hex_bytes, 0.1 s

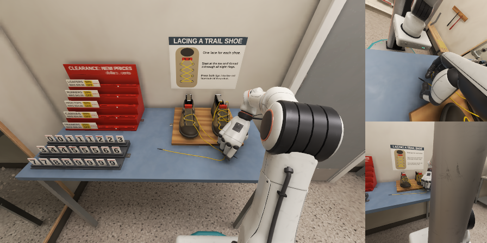R 242 586 457, -2 100 0, -67 -1 -74, 4, tips 24 49 155, 26 86 157, 8 61 105, -14 57 94, -30 56 84. Base. Camera 587, 0 63 78, 100 0 0

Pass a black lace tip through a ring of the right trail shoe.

7F87FD815800800800F8B800800800800800800800800800800800800800800800800800800
